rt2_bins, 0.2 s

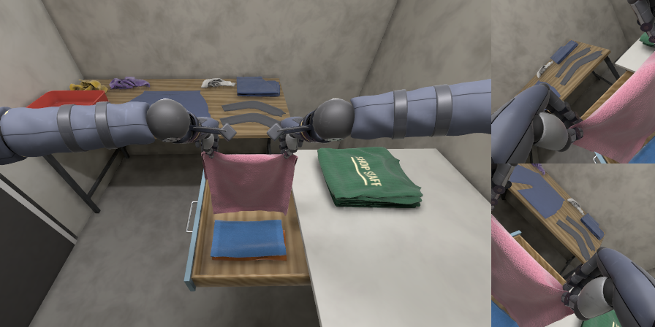R 573 -110 1105, 13 3 -99, 96 25 14, 0, tips 16 32 123, 21 47 125, 4 46 125, -12 47 122, -28 49 110. L 570 90 1105, 13 -3 -99, -96 23 -14, 2, tips 14 -35 125, 21 -52 126, 3 -52 126, -13 -47 122, -28 -49 110. Base. Head 0 45. Camera 132 0 1495, 71 0 -71, 0 -100 0

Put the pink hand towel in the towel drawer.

0 135 129 114 128 128 128 255 128 128 128 128 128 128 128 128 128 128 128 128 128 128 128 135 128 114 128 128 128 255 128 128 128 128 128 128 128 128 128 128 128 128 128 128 128 128 128 128 128 128
